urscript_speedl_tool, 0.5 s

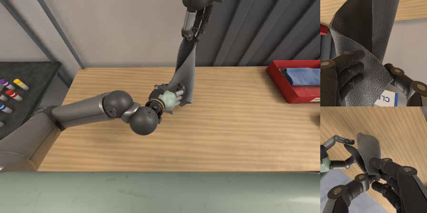R 93 217 396, 1 100 10, 54 -9 84, 0, tips 0 -5 143, 23 2 145, 0 12 148, -23 2 144. L 49 408 347, 40 41 82, -90 1 43, 32, tips 0 25 145, 23 -24 147, 0 -24 147, -23 -24 147. Base. Head 0 57. Camera 1509, 0 84 54, 100 0 0

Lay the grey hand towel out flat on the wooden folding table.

speedl(in_tool([0.000, 0.000, 0.000, 0.00, 0.00, 0.00]), a=5) # right
rq_move(255) # right
set_thumb([0.000, 0.000, 0.000]) # right
set_index([0.000, 0.000, 0.000]) # right
set_middle([0.000, 0.000, 0.000]) # right
set_ring([0.000, 0.000, 0.000]) # right
speedl(in_tool([0.005, 0.001, -0.013, 0.03, 0.00, 0.01]), a=5) # left
rq_move(191) # left
set_thumb([0.000, 0.000, 0.000]) # left
set_index([0.000, 0.000, 0.000]) # left
set_middle([0.000, 0.000, 0.000]) # left
set_ring([0.000, 0.000, 0.000]) # left
set_base([0.000, 0.000, 0.000])
set_head([0.00, 0.00])
